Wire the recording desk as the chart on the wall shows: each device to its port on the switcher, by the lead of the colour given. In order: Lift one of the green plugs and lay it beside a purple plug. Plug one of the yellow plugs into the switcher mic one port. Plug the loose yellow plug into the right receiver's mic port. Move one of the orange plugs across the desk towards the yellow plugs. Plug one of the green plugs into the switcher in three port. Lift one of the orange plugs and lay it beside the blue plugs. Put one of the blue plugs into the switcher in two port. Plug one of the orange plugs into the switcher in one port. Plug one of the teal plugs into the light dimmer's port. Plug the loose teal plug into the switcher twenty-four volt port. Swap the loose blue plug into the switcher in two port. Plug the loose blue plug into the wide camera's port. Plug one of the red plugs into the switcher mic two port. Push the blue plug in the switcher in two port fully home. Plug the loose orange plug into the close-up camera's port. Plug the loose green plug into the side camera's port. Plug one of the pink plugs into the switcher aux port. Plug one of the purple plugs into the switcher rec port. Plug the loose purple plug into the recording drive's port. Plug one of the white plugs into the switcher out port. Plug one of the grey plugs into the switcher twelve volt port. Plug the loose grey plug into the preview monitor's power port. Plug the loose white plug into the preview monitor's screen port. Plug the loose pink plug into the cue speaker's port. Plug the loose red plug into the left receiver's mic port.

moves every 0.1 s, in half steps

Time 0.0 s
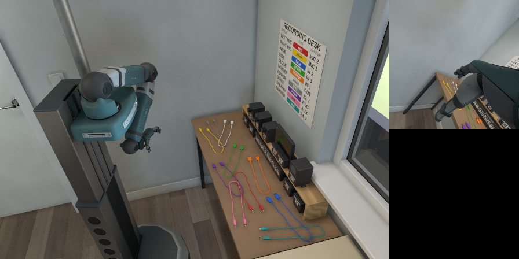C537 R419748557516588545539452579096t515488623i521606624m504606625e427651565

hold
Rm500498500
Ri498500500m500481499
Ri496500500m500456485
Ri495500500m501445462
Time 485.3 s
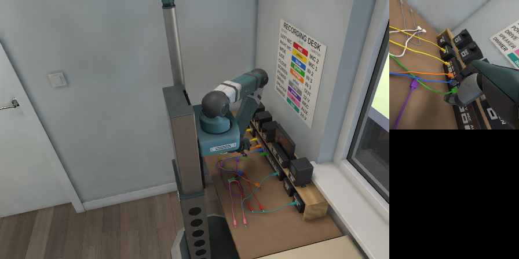C537 R547783560530595512547474584017t515525624i515569626m506543575e560674572

hold
hold
hold
B497500500
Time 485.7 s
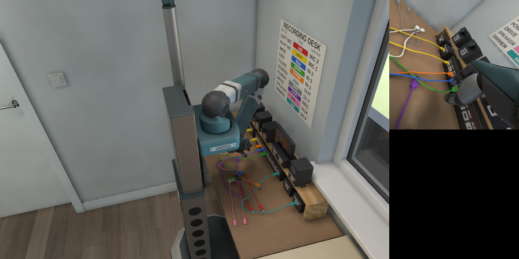C537 R548783559529595512549475583017t515525624i515569626m506543575e561674572

B488500500
B476500500
B463500499
B452500499
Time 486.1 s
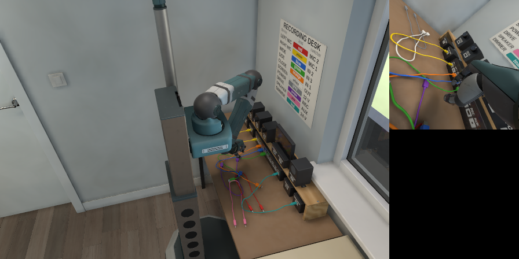C537 R536783557528595512549475583017t515525624i515569626m506543575e552674570

B444500499
B438500499
B435500499
B435500500
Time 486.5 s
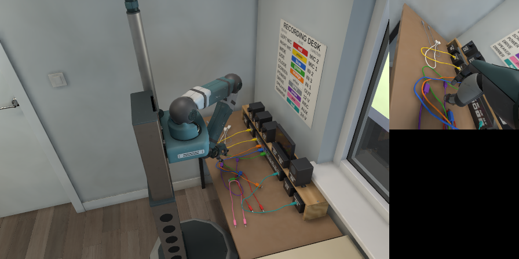C537 R511783551529595512549475583017t515525624i515569626m506543575e527674564

B438500500
B443500499
B452500499
B462500500
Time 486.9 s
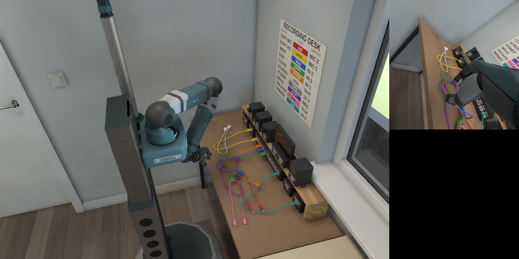C537 R488783546529595512549474583017t515525624i515569626m506543575e504674559

B474500500
B487500500
hold
hold
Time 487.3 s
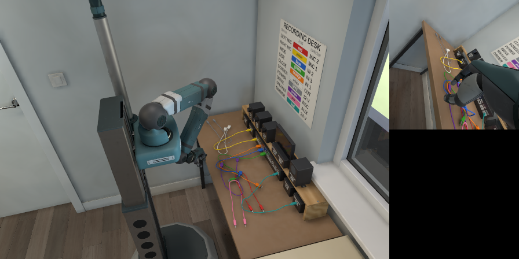C537 R484783545529595512549475583017t515525624i515569626m506543575e497674558

hold
hold
hold
hold
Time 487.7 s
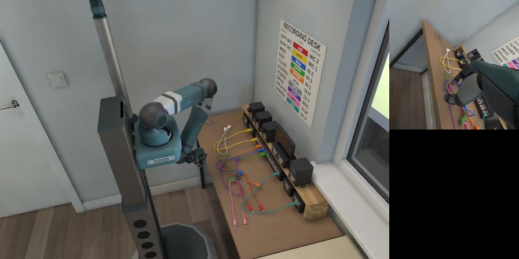C537 R484783545529595512549475583017t515525624i515569626m506543575e497674558

R515500495503510505500
R531500491506522510500
R542500487507530514500
R548500486509532514500
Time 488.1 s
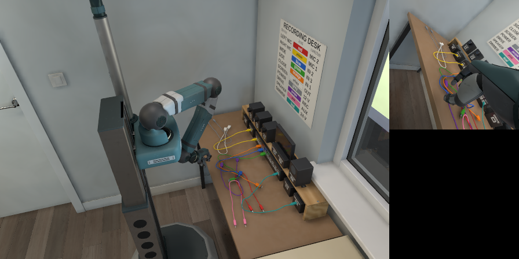C537 R490784543523597512564476573017t515525624i515569626m506543575e502671553

R548498486509532514500
R550498487511532515500
R551500485511534513500
R551500483511532513500
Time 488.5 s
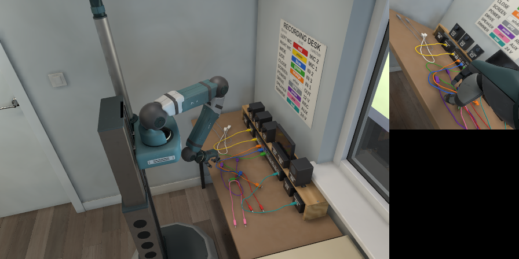C537 R500784541517597515582478553017t515525624i515569626m506543575e510666544

R552500481511532513500
R554498482511532513500
R553500482513532513500
R555500482513532513500
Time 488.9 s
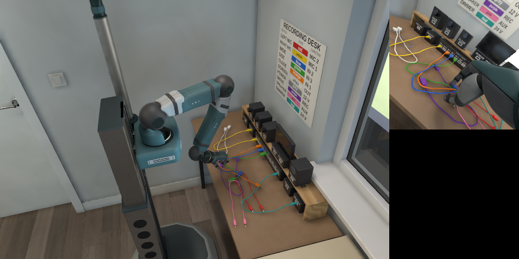C537 R511784538511597521594483530017t515525624i515569626m506543575e515660535

R555500482513532513500
R556500480514532511500
R556502480514532511500
R558504480516532512500
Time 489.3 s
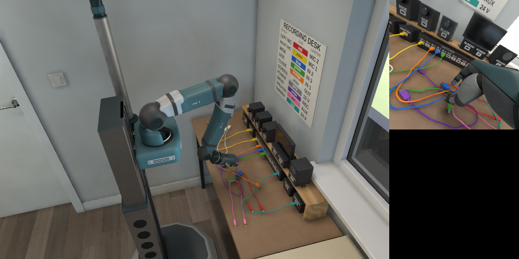C537 R523784535508595529599490506017t515525624i515569626m506543575e519656527

R558508479516532512500
R558512479516532512500
R554526480514528509500
R547538482513524507500
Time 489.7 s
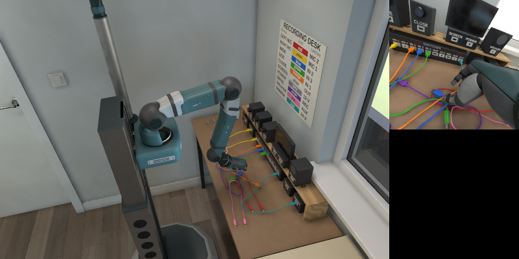C537 R534788531508592538599498484017t515525624i515569626m506543575e522655520

R530542486507516506500
R512538492
R501524496
hold
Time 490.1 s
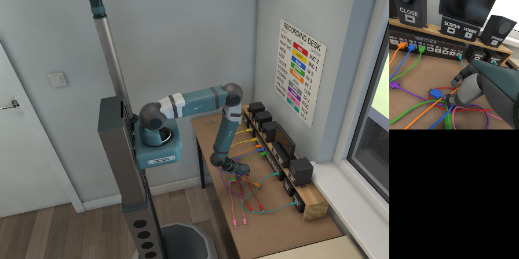C537 R537794530508591540598501479017t515525624i515569626m506543575e523662518

hold
hold
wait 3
R499508514500496500500t501501500i500499500
R498518528500492500500
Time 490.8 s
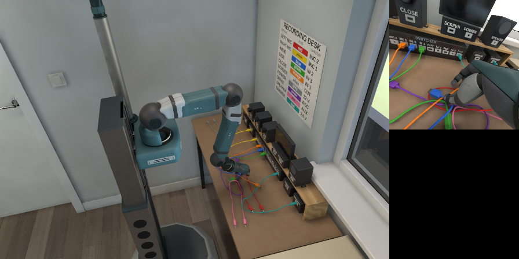C537 R537795531508591540598500480017t515525624i515569626m506543575e523662518

R499522533500492500500t500501500
R499522531500492500500
R497520524500494500500
R498518516500496498500
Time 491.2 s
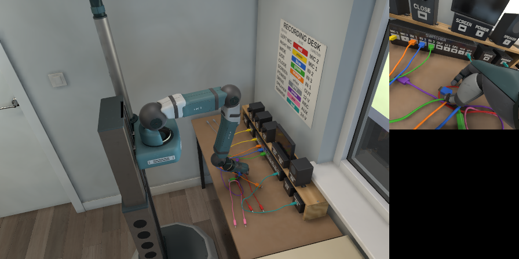C537 R536800537505591540599500486015t515525624i515568626m506543575e521667523

R499518506
R500516502
R500510500
hold
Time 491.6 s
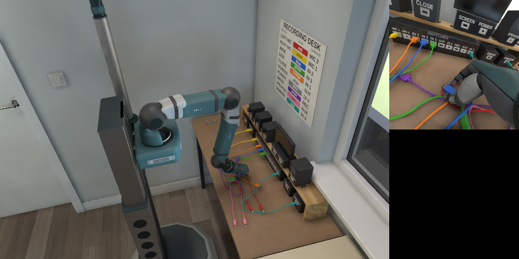C537 R536802538506591540599500486014t516527624i515568626m506543575e521669524

Rt500504500i500494500
hold
Ri500493499
Rt499504500i500492499
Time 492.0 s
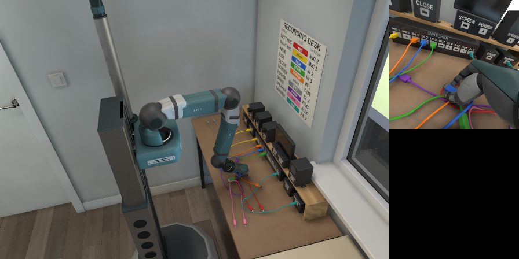C537 R537802538506591541599499486010t516529624i515566626m506543575e521669524

Rt499501500i500497499
R496504499500500502500t500503499i501493498m500500499
Rt500506499i501491498m500500497
hold
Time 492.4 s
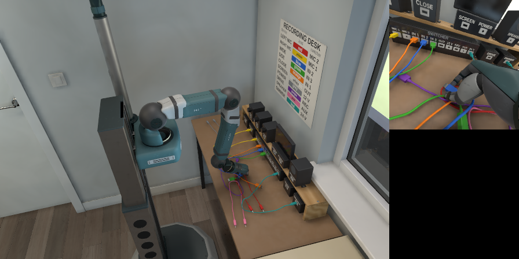C537 R537802538506591540599500486008t516530624i515563626m506543574e521670524

Rt500505499m500500497
Ri501492498m500500497
Rt500505499m500500497
Rm500500497
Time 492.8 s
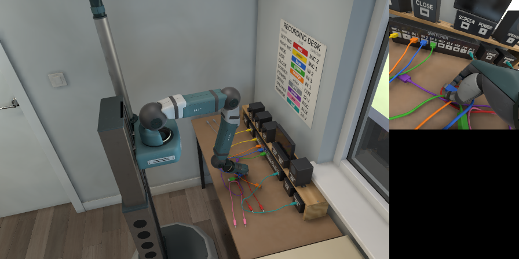C537 R537802538506591540599500486008t515531624i515563626m506544570e521669524

R498506502
R498508502m500500497
hold
R498508502
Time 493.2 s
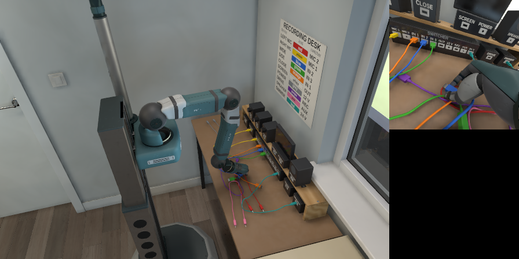C537 R537802538506591541599499486008t515531625i515563626m507544566e521670524

hold
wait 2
Rt501510497i502487496
Rt501516495i503481494m500501500
Rt501519494i503479493m500501498
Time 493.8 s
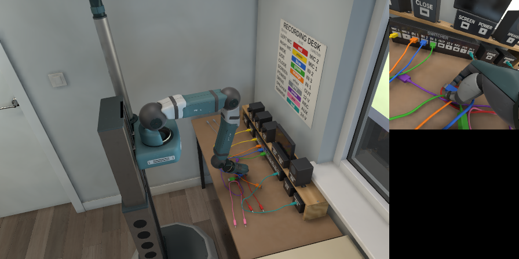C537 R537803538506591541599499486007t516532624i516562626m507544566e521670524

hold
R496508501m500501498
Rt502518494
Ri504479492m500500499
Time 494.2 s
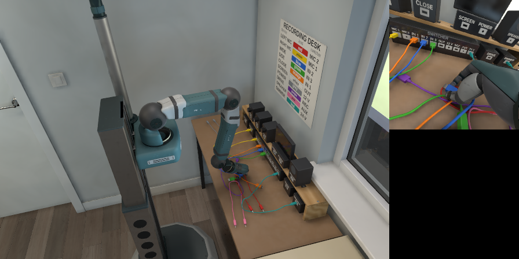C537 R537803538506591541599499486007t515532624i515562626m507545564e521670524

hold
R496504501
R496486501
R493464503
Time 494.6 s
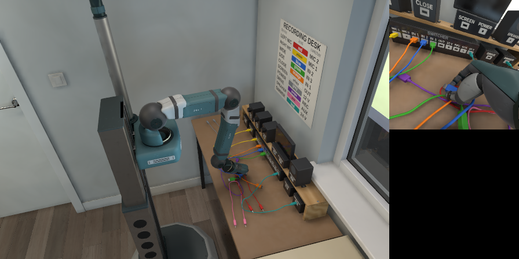C537 R536802538506591540599500486006t515532624i517562626m507545563e521669524

R493444505
R492434508502500502500
R488426518505502507500
R483420529510506510500
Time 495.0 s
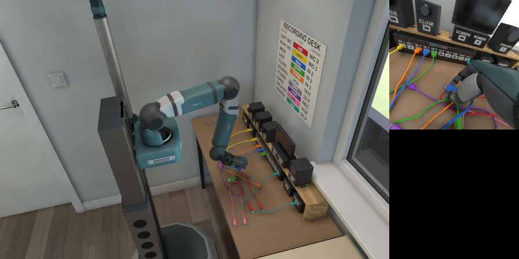C537 R534788540504591542599502486006t514532624i517561626m507545563e520655525

R477416538511508515500
R474414543512508517500
R473414545512508517500
R473414547512508517500
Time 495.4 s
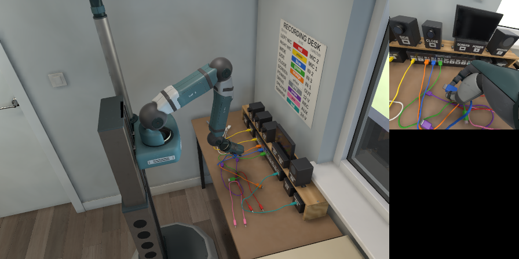C537 R529770548497587550597515481006t514532624i517561626m507545563e512634529

R472414549511508517500
R472414549510508519500
R472414549508508518500
R472416549508508518500
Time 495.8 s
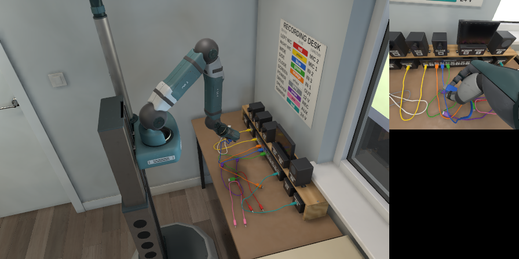C537 R523751558489582556593528476006t514532624i517561626m507545563e498614530

R471420557508510520500
R472428567509512523500
R473446580507514524500
R475466591506516526500
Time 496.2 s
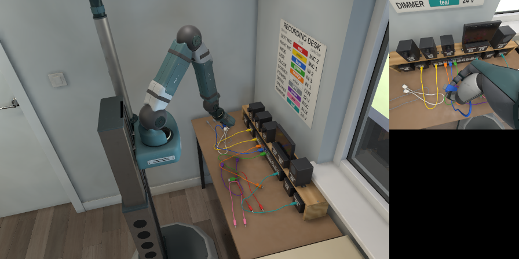C537 R518736571482576562585544470006t513532624i517561626m507545563e482601529

R480494598504516526500
R483516599503516523500
R488536596501518521500
R492548590500518518500
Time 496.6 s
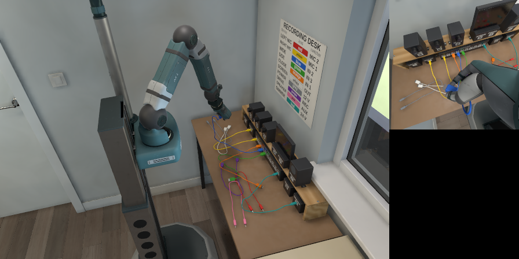C537 R514739592478572566572558461006t513532624i517561626m507545563e480605539

R494554587498518518500
R495556585498518516500
R495556585499518514500
R495556583497520514500
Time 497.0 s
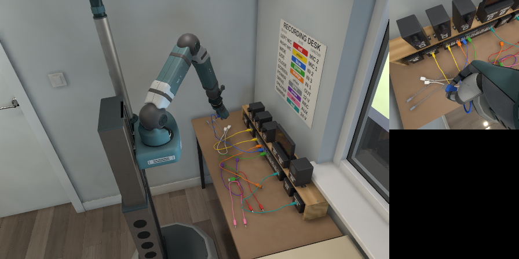C537 R513750610478570568558565452006t513532624i517561626m507545563e481618552

R495556583497522514500
R495556583495522513500
R495556583495522513500
R495556583495522511500
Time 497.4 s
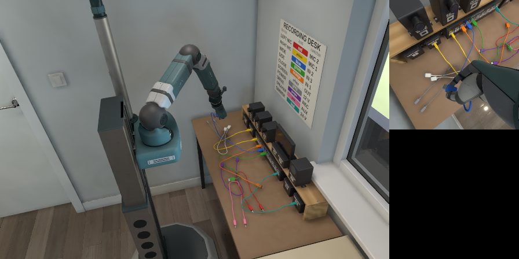C537 R512763628482570569542569441006t513532624i517561626m507545563e481635563

R496556581493524511500
R493558576493526511500
R482562560491528510500
R475564537491528510500t505518494m500500499
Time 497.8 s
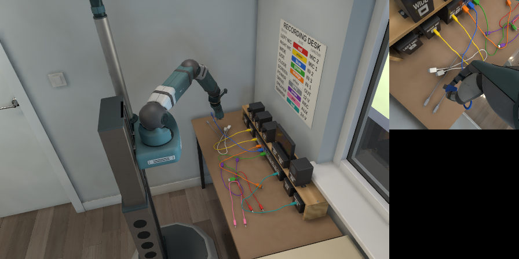C537 R511776643489573567524567430006t513532624i517561626m507545563e478656570

R468562513492528508500
R467560492492526506500
R464556479495524505500
R465550473495522505500
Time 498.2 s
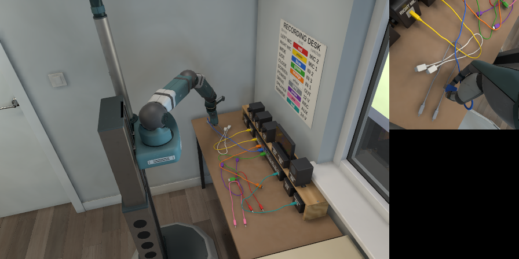C537 R504789643498577564507564423006t514532624i517561626m507545562e474669572

R471542467495516503500
R476534462496508501500
R481524459498504502500
R483520457
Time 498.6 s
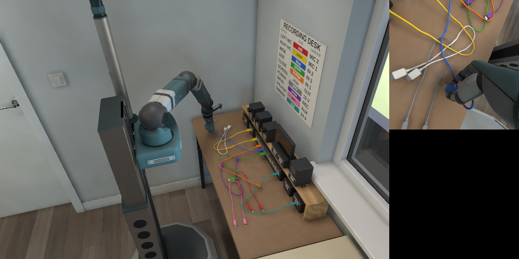C537 R499796635501579562499562421006t514532624i517561626m507545562e473670573

R483518457
R487518460
R491514469t503518494
R494512480
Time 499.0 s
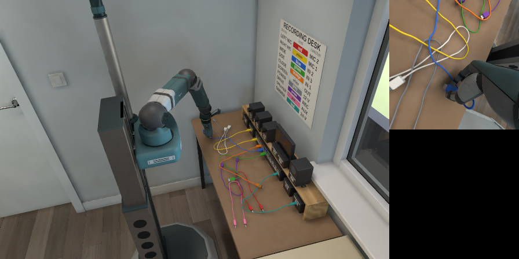C537 R496800628502579562499562421006t514532624i517561626m507545562e473667573

R496508491
hold
hold
hold
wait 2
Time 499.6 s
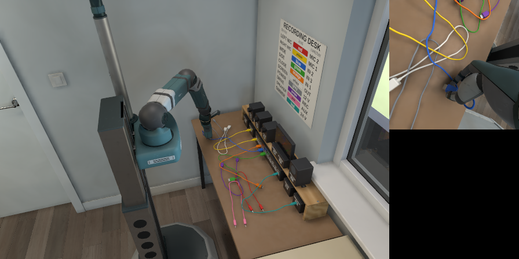C537 R495801626501579561499561421006t513532624i517561626m507545562e473667573

Rt503512496i501486495m500500503
Rt502502499i499497498m500499506
Rt502495500i499505499m500498509
Rt502494501i499507500m500499508
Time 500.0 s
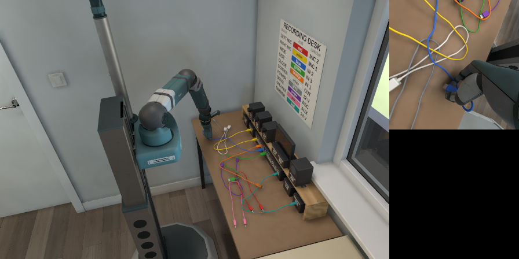C537 R495801626501579561499561421009t515529624i516563625m507543570e473667573

Rt501494500i499507500
Rt500497500
Ri499506501m499500502
R500498498t500499500i499507501
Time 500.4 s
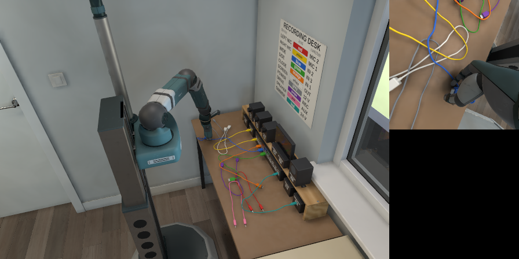C537 R495801626501579561499561421015t515525624i516566625m506543574e473667573

R497482497i499508501
R490466498
R476458497500496500500i499501500
R465462492500494500500i500497500
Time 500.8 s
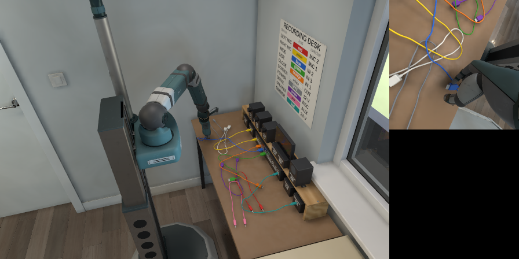C537 R492794626500579562501562421019t515524624i515573625m506543574e472661573

R473476494500494500500
hold
Ri500498500
hold
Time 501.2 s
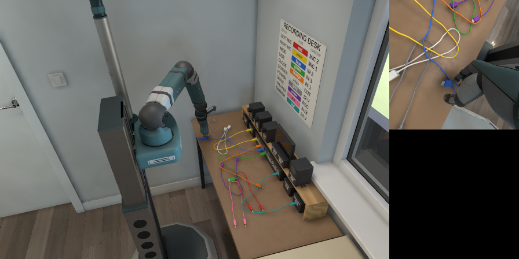C537 R489792625499579562502562421018t515524624i515570626m506543574e470657573

hold
hold
hold
R500500500502490498500
R500498498507476497500
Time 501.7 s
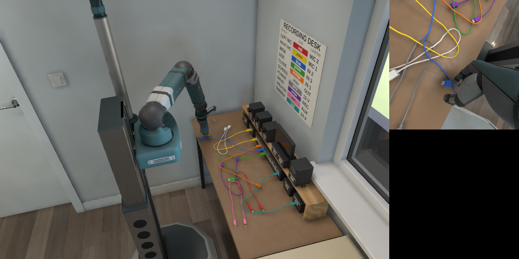C537 R489792625498578562504562422018t515524624i515570626m506543574e470657573

R502498498507468495500
R503498497508466494500
R503498497510464494500
R500498498508464492500
